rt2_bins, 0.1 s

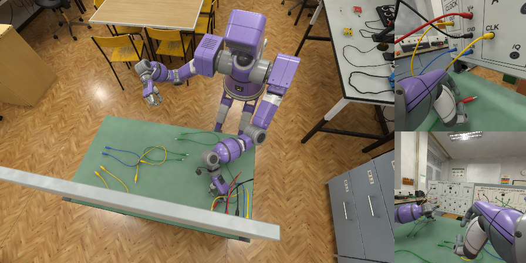R 374 -343 232, 22 62 -75, 88 20 42, 10, tips 18 30 106, 18 65 108, 6 44 74, -10 40 66. L 672 97 31, 49 -4 -87, -26 -96 -10, 10, tips 18 -29 106, 17 -65 108, 6 -43 74, -10 -40 66. Base. Camera 844 116 1018, -43 -23 -87, -40 91 -4

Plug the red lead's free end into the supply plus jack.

0 128 128 128 128 128 128 230 128 128 128 128 128 128 128 128 128 128 128 128 133 130 124 128 128 128 230 128 128 128 128 128 128 128 128 128 128 128 128 128 128 128
